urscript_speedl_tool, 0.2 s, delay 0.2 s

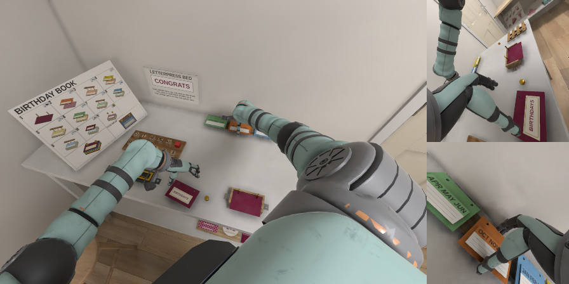R 142 676 675, 0 100 0, 27 0 96, 73, tips 13 -6 105, 18 79 106, 4 80 106. L -95 595 331, 0 100 0, -94 0 -35, 81, tips 13 10 103, 18 -89 104, 3 -90 105. Base. Head -40 49. Camera 1499, 1 76 64, 100 -1 0

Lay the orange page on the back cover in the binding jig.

speedl(in_tool([-0.001, -0.003, -0.074, 0.00, 0.00, 0.00]), a=5) # right
rq_move(74) # right
set_thumb([0.000, 0.000, 0.000]) # right
set_index([0.000, 0.000, 0.000]) # right
set_middle([0.000, 0.000, 0.000]) # right
speedl(in_tool([0.000, 0.000, 0.000, 0.00, 0.00, 0.00]), a=5) # left
rq_move(0) # left
set_thumb([0.000, 0.000, 0.000]) # left
set_index([0.000, 0.000, 0.000]) # left
set_middle([0.000, 0.000, 0.000]) # left
set_base([0.000, 0.000, 0.00])
set_head([0.00, 0.00])
